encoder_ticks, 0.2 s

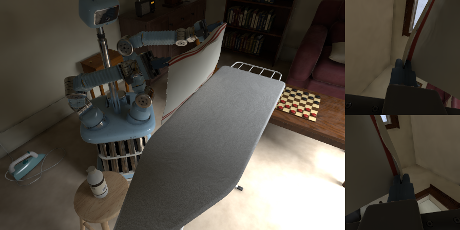R joints -29 47 54 56 -149 24 6, 543 274 1170, 64 64 42, -30 -30 91, 2. L joints 71 -39 2 106 -45 -26 -46, 219 596 1169, 54 73 41, 25 33 -91, 2. Torso joints 244. Camera 1224 158 1521, -74 15 -65, 20 98 0
1715,2581,2662,2687,355,2318,2116,2,2861,1602,2065,3251,1539,1747,1524,2,244

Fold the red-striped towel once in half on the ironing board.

1713,2596,2673,2671,320,2317,2129,0,2885,1609,2076,3254,1576,1719,1501,0,244
